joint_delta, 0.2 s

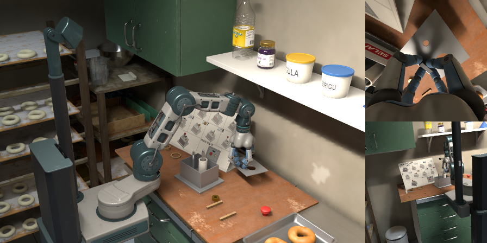R joints -15 28 26 86 0 68 83, 638 -50 122, 1 0 -100, -9 -100 0, 33, tips 0 -25 158, 13 0 154, 0 27 158, -14 0 154. Torso joints 595. Base. Camera -459 -1307 1117, 48 76 -43, 85 -53 0

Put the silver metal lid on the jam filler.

R453552394560497551488486t500527486i477500484m500460476r523500485 B500500500
